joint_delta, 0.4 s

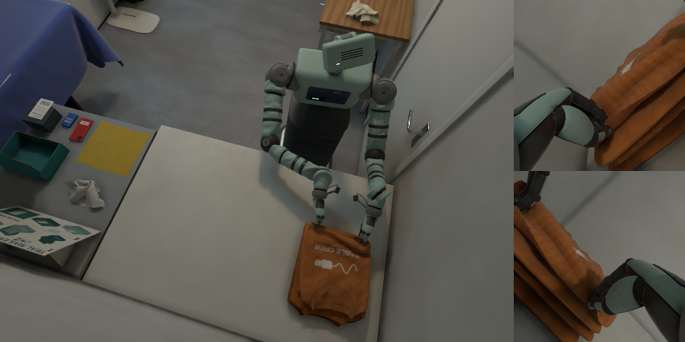R joints 75 16 -48 76 16 -84 92, 705 26 80, 54 -1 -84, 84 -1 54, 0, tips 11 33 105, 17 41 105, 3 41 106. L joints 54 15 6 84 32 -69 20, 736 206 79, 46 -7 -89, -88 12 -46, 0, tips 14 -35 103, 19 -47 105, 4 -47 105. Torso joints 156. Base. Camera 1067 -180 1315, -41 -6 -91, -17 99 1

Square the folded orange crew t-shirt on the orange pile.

R497502499503495503504500t502513494i500495497m500500498 L496499500508501495502500t501489495i498507497m500501499
